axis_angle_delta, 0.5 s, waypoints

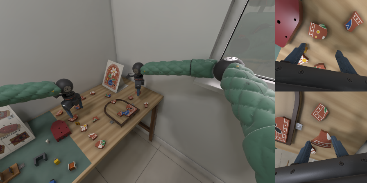R 874 -145 845, 0 0 -100, 97 -24 0, 54. L 747 306 833, 0 -1 -100, 88 -48 0, 83. Base. Camera 150 -13 1419, 78 -14 -61, -17 -99 0

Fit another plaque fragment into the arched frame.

right position: -2.7 3.6 -0.1; rotation: 0.00 0.00 1.00 41.5; gripper: 4.5
left position: 0.5 4.0 -1.5; rotation: 0.14 -0.06 -0.99 2.8
base: 0.0 0.0 0.0
